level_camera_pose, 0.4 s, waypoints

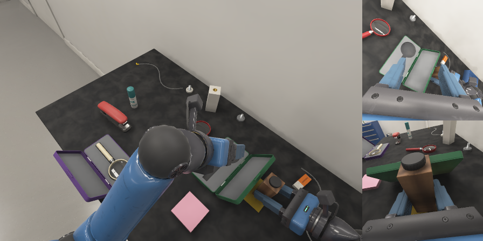R 250 574 175, -66 34 67, 71 0 70, 44. L 113 425 223, 58 71 40, 81 -44 -39, 69. Base. Camera 619, 2 82 58, 100 -3 0
R562643294434534567571500570044 L528606306558571540581456461069 B500500500

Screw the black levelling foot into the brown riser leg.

R562646294434534567571500570035
